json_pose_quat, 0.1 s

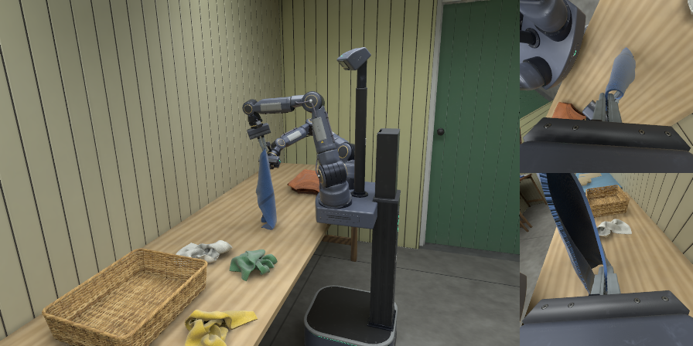R 464 83 1051, 9 84 -54, 99 -10 0, 3. L 429 127 1202, -23 -13 -97, 84 48 -26, 3. Base. Camera -320 1836 1612, 40 -87 -28, -91 -40 -5
{"right": {"position": [0.464, 0.083, 1.051], "rotation": [0.323, -0.651, -0.587, -0.357], "gripper": 0.003}, "left": {"position": [0.429, 0.127, 1.202], "rotation": [0.066, -0.498, -0.857, 0.114], "gripper": 0.003}, "base": [0.000, 0.000, 0.000]}

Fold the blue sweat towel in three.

{"right": {"position": [0.468, 0.081, 1.053], "rotation": [0.312, -0.648, -0.600, -0.351], "gripper": 0.001}, "left": {"position": [0.429, 0.126, 1.203], "rotation": [0.063, -0.523, -0.843, 0.111], "gripper": 0.000}}
